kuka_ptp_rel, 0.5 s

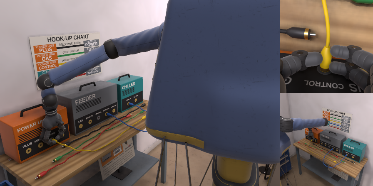R joints 78 22 -103 83 -71 -15 72, 815 -76 56, 8 -5 -100, 20 98 -3, 11, tips 0 -18 160, 15 15 161, -15 16 160. Torso joints 870. Base. Camera -77 784 719, 36 -88 -31, -93 -38 -1

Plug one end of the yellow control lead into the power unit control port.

PTP_REL {A1 0.01, A2 0.05, A3 0.03, A4 0.26, A5 -0.08, A6 -0.09, A7 0.20}
GRIP(0.0)
